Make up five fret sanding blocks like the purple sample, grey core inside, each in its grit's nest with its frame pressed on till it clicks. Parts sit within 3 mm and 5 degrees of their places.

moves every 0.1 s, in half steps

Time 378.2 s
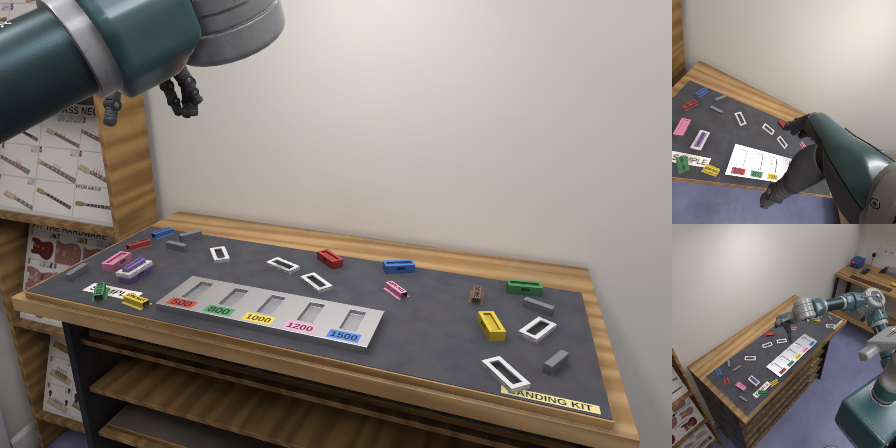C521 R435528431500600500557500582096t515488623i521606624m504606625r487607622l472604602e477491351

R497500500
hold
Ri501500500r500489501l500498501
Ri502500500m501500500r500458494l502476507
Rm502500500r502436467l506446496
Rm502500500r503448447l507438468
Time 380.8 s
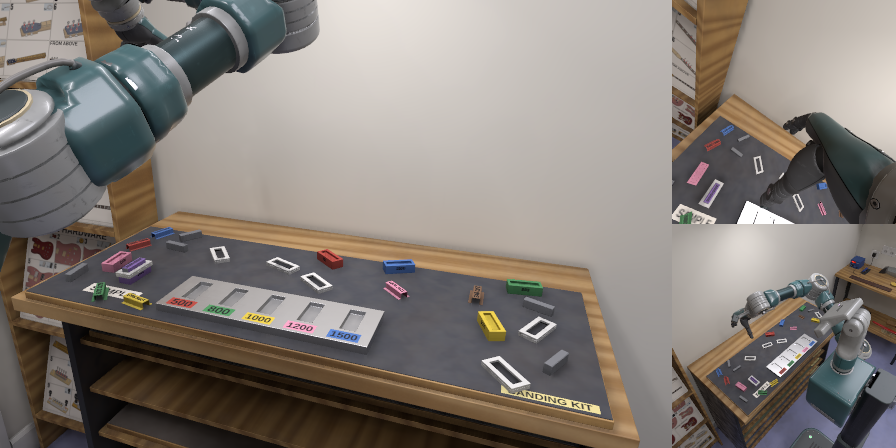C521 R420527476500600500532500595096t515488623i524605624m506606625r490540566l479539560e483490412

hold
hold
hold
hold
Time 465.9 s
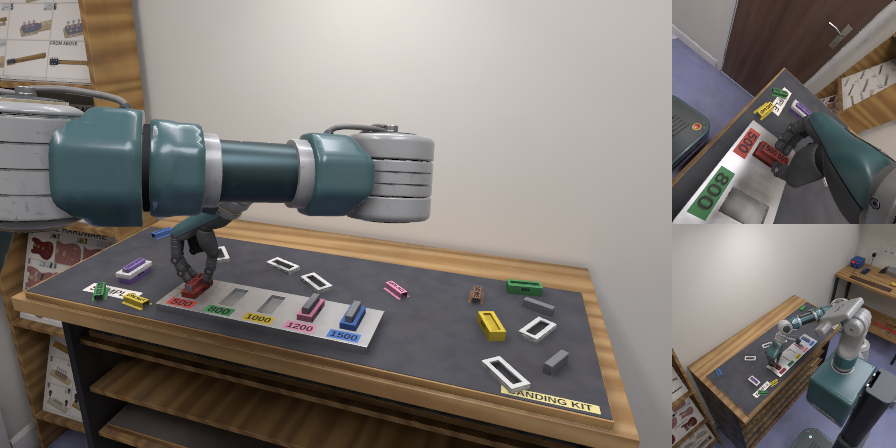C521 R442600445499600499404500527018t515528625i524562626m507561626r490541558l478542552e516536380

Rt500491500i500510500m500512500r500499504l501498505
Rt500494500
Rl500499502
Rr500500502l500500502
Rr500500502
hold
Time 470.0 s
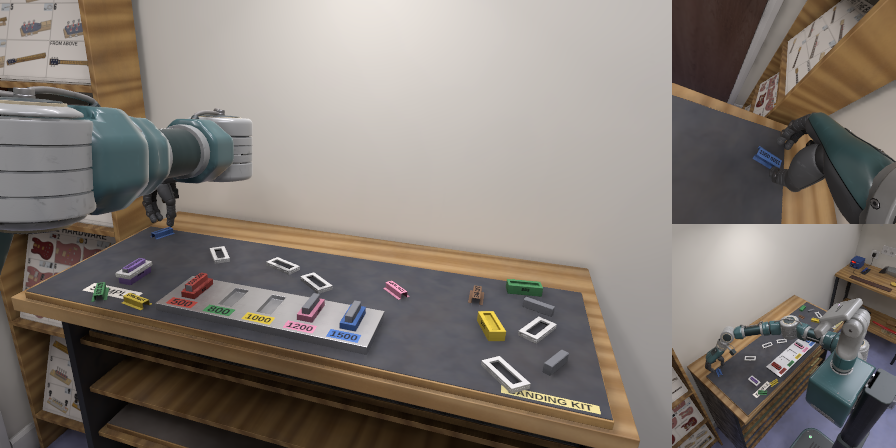C521 R404602517500600500420500560032t516523625i524570626m507571626r490540566l479539560e458540432

R497532500m500494500
R499526498t499506500i500494500m500493500
R500516497t499505500i500494500m500493500
R497506497t500505500i500494500m500493500
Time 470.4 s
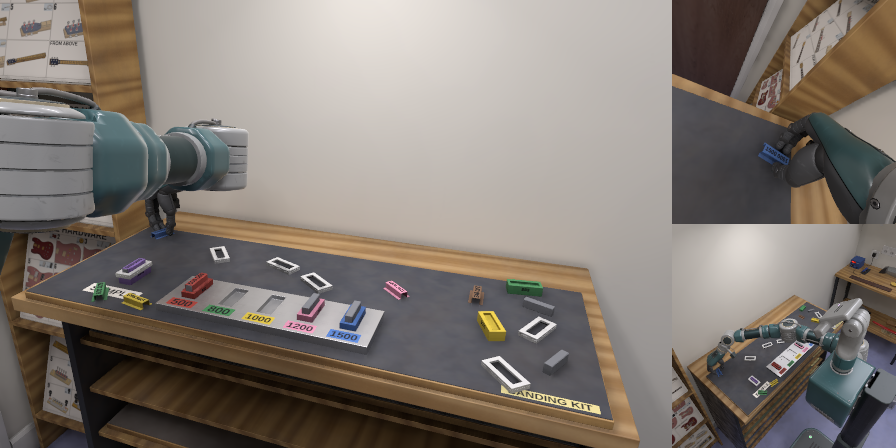C521 R404607517500600500420500560017t515530625i523562626m507562626r490540566l479539560e457543431

Rt500505500i500494500m500493499
Rt500505500i500494500m500493499
Rt500501500i500494500m500498499
Rt500504498i500498499m499497498
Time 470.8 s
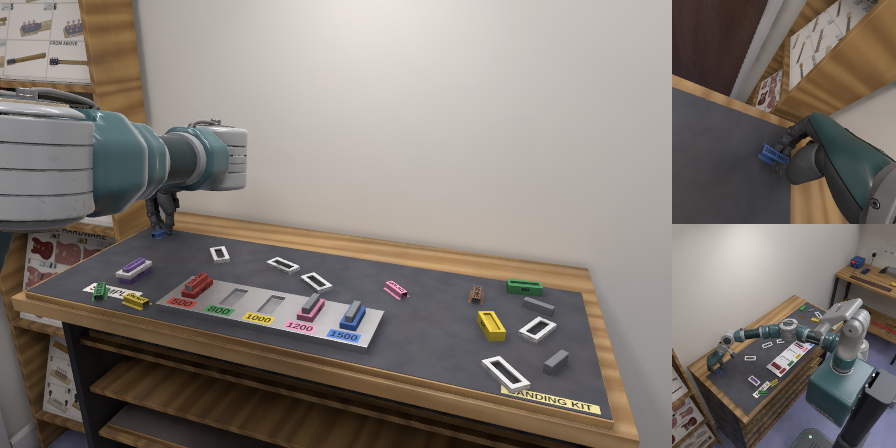C521 R404607518500600500420500560012t515530625i524557626m507558626r490540566l479539560e456543431

Rt501510497i499498498m499496497r500500499l500500499
Rt501512497i499498499r500500497l500500497
R497494497t501510498i499496499m500496499
R497470497r500500497e503480503
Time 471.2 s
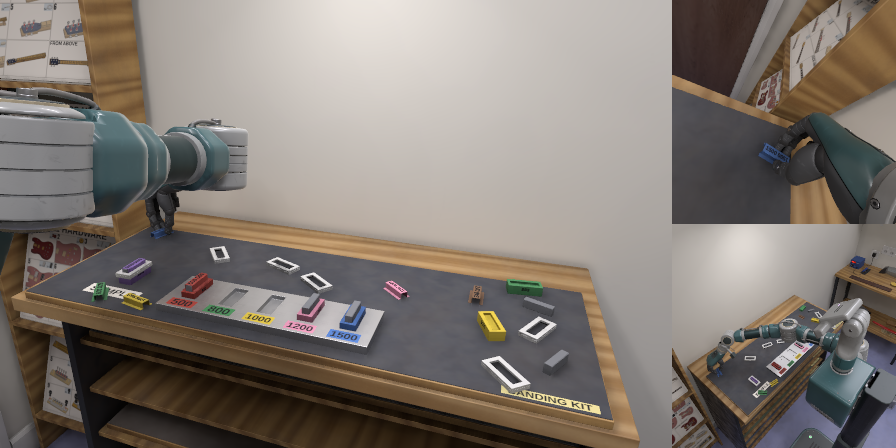C521 R404606517500600500420500560011t515533625i524558626m506558626r490540563l479539557e457543431

R502444496i499494498r500500497l501501498e513464503
R513436487500498500500e530464496
R527448473i499495498r500500497l501501498e551472487
R546468455500496500500r500501497l500500498e574480477
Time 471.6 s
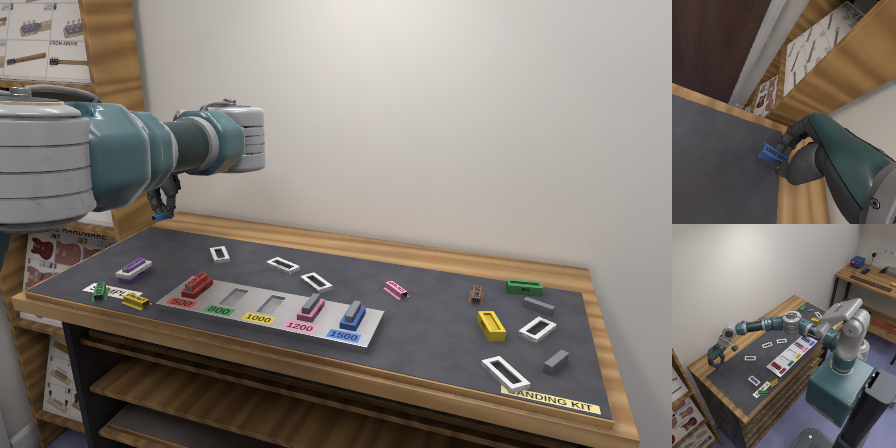C521 R408595514500600500419500559011t515532625i523558626m507558626r490540560l479540555e464536431

R563486441500494500500
R574496430500492500500r500501498l500500498
R581498425498492501500
R582498423498494501500e591500437
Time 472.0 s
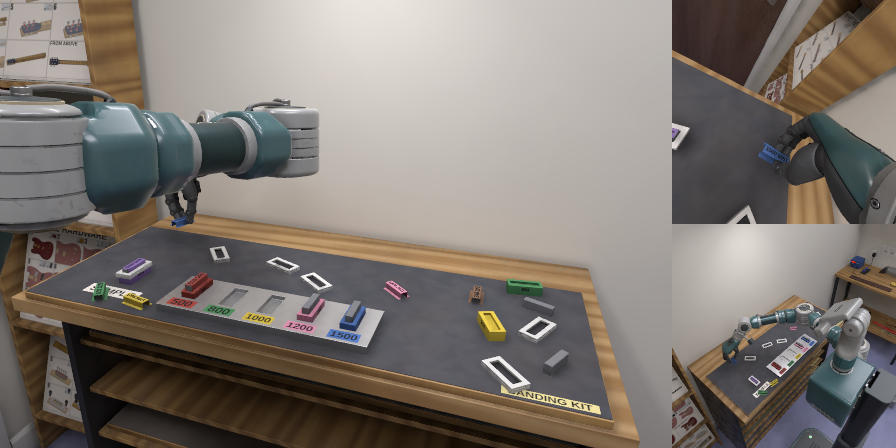C521 R424593500500600500417500555011t515532625i523558626m507558626r490541558l479540553e484535421

R582498423500494500500e584494435
R579498423499492498500e576496431
R579498423497492500500e567504430
R581498425497492500500e564504423
